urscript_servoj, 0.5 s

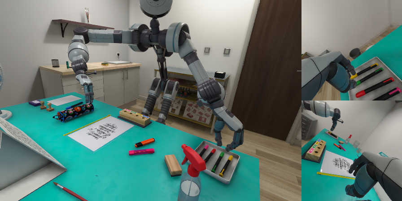R joints 116 53 -120 108 101 -11 -25, 683 -103 120, 16 23 -96, 41 87 27, 41, tips 22 25 153, 34 86 155, 9 87 154. L joints 28 38 16 102 1 -102 69, 564 689 75, 0 1 -100, -8 -100 -1, 16, tips 22 -40 154, 34 -76 155, 9 -76 154. Torso joints 467. Base. Camera 1218 707 466, -79 -50 -34, -55 83 6
servoj([2.0207, 0.9216, -2.0867, 1.8907, 1.7623, -0.1847, -0.4450]) # right
rq_move(167) # right
set_thumb([0.022, 0.025, 0.153]) # right
set_index([0.034, 0.086, 0.155]) # right
set_middle([0.009, 0.087, 0.154]) # right
servoj([0.4805, 0.6669, 0.2788, 1.7877, 0.0178, -1.7883, 1.2004]) # left
rq_move(220) # left
set_thumb([0.022, -0.040, 0.154]) # left
set_index([0.034, -0.076, 0.155]) # left
set_middle([0.009, -0.076, 0.154]) # left
set_torso([0.467])
set_base([0.000, 0.000, 0.0000])

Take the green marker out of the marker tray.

servoj([1.8442, 0.9141, -1.8800, 1.9368, 0.9745, -0.2464, 0.3338]) # right
rq_move(187) # right
set_thumb([0.022, 0.033, 0.153]) # right
set_index([0.034, 0.084, 0.155]) # right
set_middle([0.009, 0.083, 0.154]) # right
servoj([0.4817, 0.6673, 0.2806, 1.7887, 0.0194, -1.7880, 1.1997]) # left
set_thumb([0.021, -0.039, 0.153]) # left
set_torso([0.466])
